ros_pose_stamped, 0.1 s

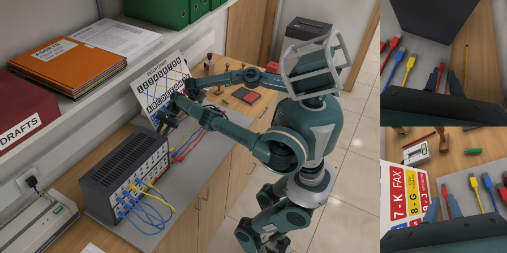R 643 -149 58, 13 -53 -84, -99 -2 -14, 25. L 638 202 56, 9 65 -76, 99 2 14, 25. Base. Camera -141 1082 1150, 42 -62 -66, -83 -56 0
right_pose: {position: {x: 0.6431, y: -0.1491, z: 0.0584}, orientation: {x: 0.671, y: -0.685, z: 0.246, w: 0.144}}
right_gripper: {position: 0.0247}
left_pose: {position: {x: 0.6377, y: 0.2017, z: 0.0560}, orientation: {x: -0.638, y: -0.686, z: -0.287, w: 0.200}}
left_gripper: {position: 0.0247}
base: {forward: 0.0000, left: 0.0000, turn_left: 0.000}

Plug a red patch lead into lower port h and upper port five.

right_pose: {position: {x: 0.6433, y: -0.1631, z: 0.0469}, orientation: {x: 0.671, y: -0.685, z: 0.245, w: 0.145}}
left_pose: {position: {x: 0.6369, y: 0.2177, z: 0.0448}, orientation: {x: -0.638, y: -0.686, z: -0.286, w: 0.200}}
base: {forward: -0.0001, left: 0.0002, turn_left: 0.000}
